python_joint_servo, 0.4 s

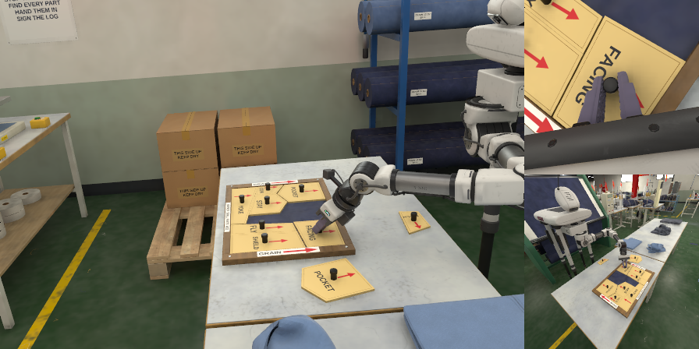R joints -84 91 93 116 80 50 17, 734 99 31, 45 -43 -78, -70 -71 -1, 17. Torso joints 539. Base. Camera 899 1260 647, -1 -93 -36, -100 4 -7
arm.servo_j([-1.474, 1.592, 1.619, 2.029, 1.400, 0.865, 0.293])
arm.gripper.move(0.017)
torso.move(0.539)
base.move(0.000, 0.000, 0.000)

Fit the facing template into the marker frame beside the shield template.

arm.servo_j([-1.476, 1.587, 1.621, 2.026, 1.398, 0.864, 0.299])
arm.gripper.move(0.040)
